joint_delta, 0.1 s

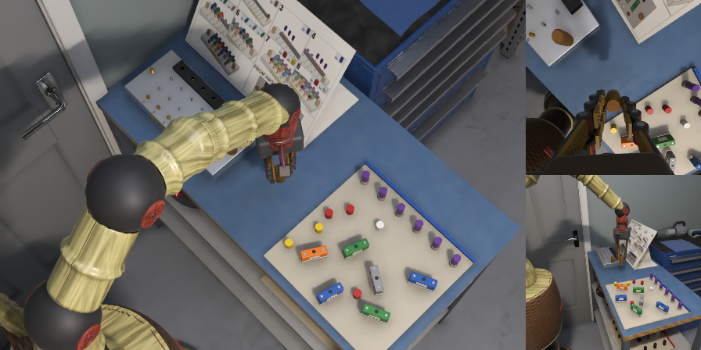R joints -14 13 28 90 -1 49 -48, 586 138 142, 0 -1 -100, 88 -47 1, 25. Torso joints 249. Camera 185 -399 1658, 22 33 -92, 80 -60 -3

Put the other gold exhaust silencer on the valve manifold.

R455510496488506506446475
